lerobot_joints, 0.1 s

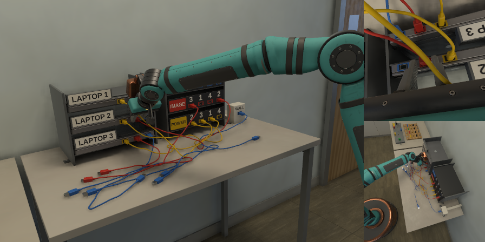R joints -41 15 89 -39 40 55, 786 509 140, 74 11 -67, -15 99 0, 28. Camera -329 789 471, 88 -37 -30, -40 -92 -5
{"j1.pos": -40.9, "j2.pos": 14.8, "j3.pos": 89.2, "j4.pos": -39.3, "j5.pos": 39.5, "j6.pos": 55.1, "grip.pos": 25}

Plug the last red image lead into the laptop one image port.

{"j1.pos": -41.3, "j2.pos": 13.9, "j3.pos": 89.4, "j4.pos": -39.0, "j5.pos": 40.4, "j6.pos": 54.8, "grip.pos": 25}
